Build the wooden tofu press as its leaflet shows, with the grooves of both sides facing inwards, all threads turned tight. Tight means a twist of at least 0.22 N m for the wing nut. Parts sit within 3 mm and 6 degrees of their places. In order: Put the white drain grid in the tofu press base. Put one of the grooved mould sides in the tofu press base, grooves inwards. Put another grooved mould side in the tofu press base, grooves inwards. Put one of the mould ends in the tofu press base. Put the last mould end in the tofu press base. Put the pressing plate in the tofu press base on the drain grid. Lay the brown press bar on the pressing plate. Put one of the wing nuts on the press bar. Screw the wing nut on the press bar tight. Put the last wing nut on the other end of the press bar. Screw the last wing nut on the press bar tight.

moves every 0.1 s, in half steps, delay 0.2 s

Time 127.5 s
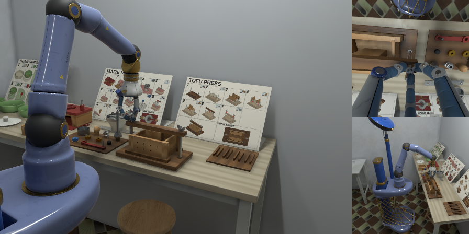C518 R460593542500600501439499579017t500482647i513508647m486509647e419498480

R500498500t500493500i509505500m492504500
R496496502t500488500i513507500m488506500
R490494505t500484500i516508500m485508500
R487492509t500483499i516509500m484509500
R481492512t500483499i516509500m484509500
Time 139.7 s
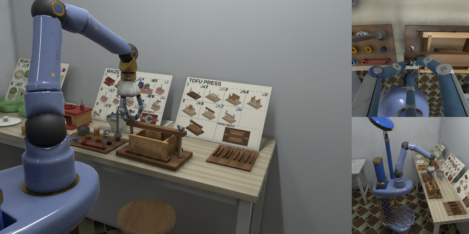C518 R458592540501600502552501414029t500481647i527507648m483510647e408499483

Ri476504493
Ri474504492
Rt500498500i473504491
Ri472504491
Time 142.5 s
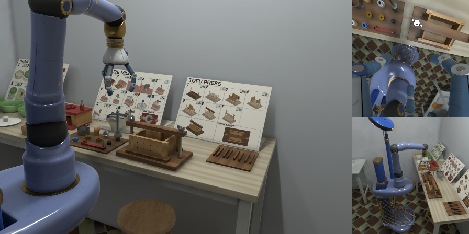C518 R450560519501600501573500432090t500447646i546527646m454526647e425493442

hold
hold
hold
hold
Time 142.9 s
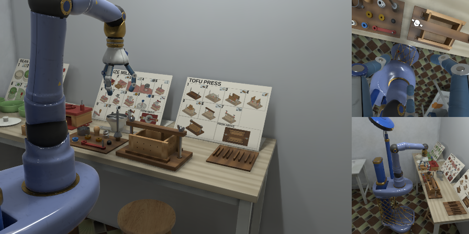C518 R450560519501600501573500432090t500447646i546527646m454526647e425493442

done
